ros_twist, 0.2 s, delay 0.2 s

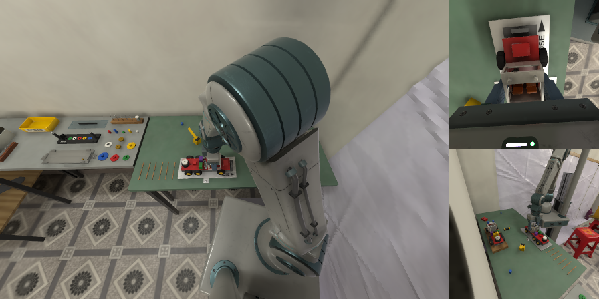R 298 317 63, 0 1 -100, -95 -31 0, 57. Base. Camera -9 186 674, 52 14 -84, 28 -96 1

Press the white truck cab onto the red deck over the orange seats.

twist: {linear: {x: 0.001, y: 0.000, z: -0.020}, angular: {x: 0.00, y: 0.00, z: 0.00}}
gripper: {position: 0.047}
cmd_vel: {linear: {x: 0.000, y: 0.000}, angular: {z: 0.00}}
